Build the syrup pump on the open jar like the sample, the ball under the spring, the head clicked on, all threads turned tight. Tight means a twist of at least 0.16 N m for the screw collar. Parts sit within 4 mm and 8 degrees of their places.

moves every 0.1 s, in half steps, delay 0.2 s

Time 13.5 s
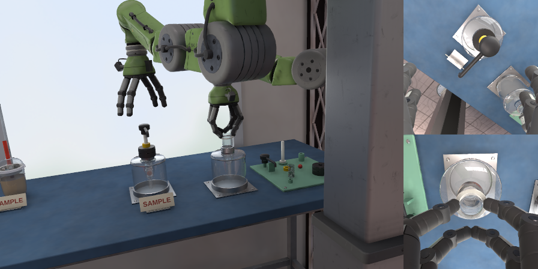C513 R517560505500600500404500472026t519481646i518522647m482506642r482494642e574511453 L457533489501600500556500583126t518574647i518426647m482426647r482574647e495493426

R504520497
R504518497
hold
R504502499
hold
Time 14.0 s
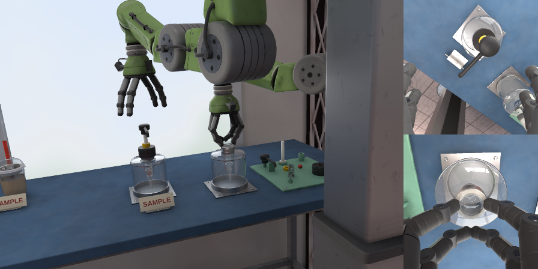C513 R518567505500600500404500472026t519481646i518523647m482506642r482494642e575514453 L457533489501600500556500583126t518574647i518426647m482426647r482574647e496493426

hold
Rt500507498i500488497m500497499r500503499
Rt500501500i500499500m500499500r500501500
Rt500499500i500501500m500501500r500499500
Rt500498500i500502500m500502500r500498500
Rt500498500i500502500m500502500r500498500
Rt500497500i500503500m500503500r500497500
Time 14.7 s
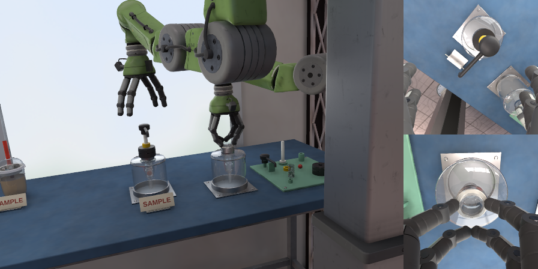C513 R518567505500600500404500472028t519480647i518524648m482507643r482493643e575514453 L457533489501600500556500583126t518574647i518426647m482426647r482574647e496493426

Rt500494500i500507499m500513502r500486502
Rt500495500m500515503r500484503
Ri500502499m500514503r500486503
Ri500498500r500492502
Rm500505501r500496501
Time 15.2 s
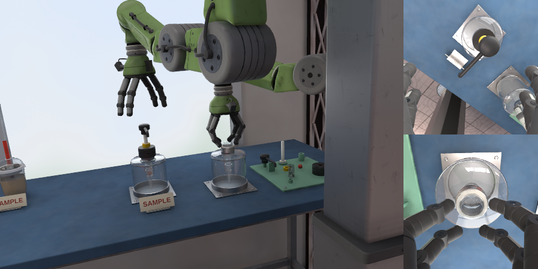C513 R518567505500600500404500472041t519473647i518530647m482520645r482479645e575514453 L457533489501600500556500583126t518574647i518426647m482426647r482574647e495493426

hold
R502492498r500498501
R502480498
R506470499r500499500
R514464502500498500500
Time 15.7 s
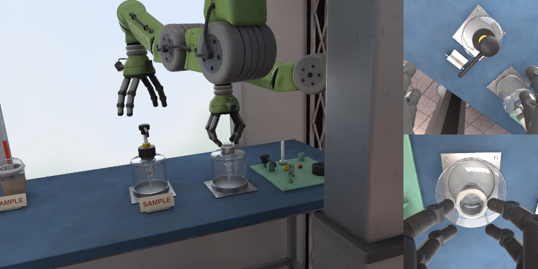C513 R518566505500600500404500472039t519473647i518528647m482527646r482473647e575514453 L457533489501600500556500583126t518574647i518426647m482426647r482574647e495493426

R528472510
R545486517500496500500
R562504523500494500500
R575516529500492500500
R584526531500492498500
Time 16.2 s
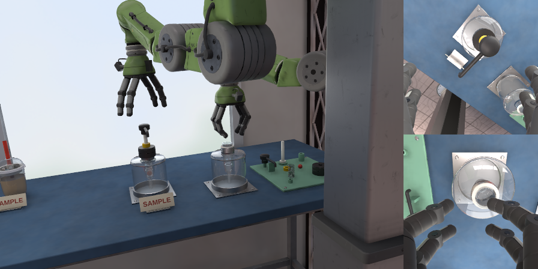C513 R523560507500600500405500470039t519473647i518528647m482527646r482473646e577512453 L457533489501600500556500583126t518574647i518426647m482426647r482574647e495493426

R588530535500492498500
R593536536500490500500
R593540536500490500500
R593542536500490500500
R593542536502490500500
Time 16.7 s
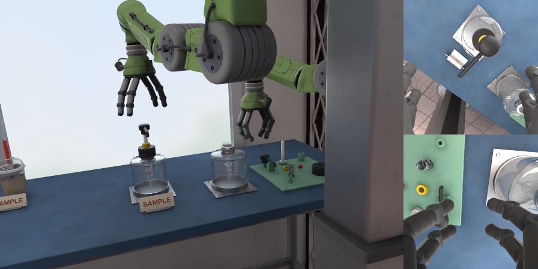C513 R546568517500600500408500462039t519473647i518528647m482527646r482473646e588517453 L457533489501600500556500583126t518574647i518426647m482426647r482574647e495493426

R588544535502492500500
R584544531500492498500
R577540528500492498500
R567534526502492500500
R556530522502494500500
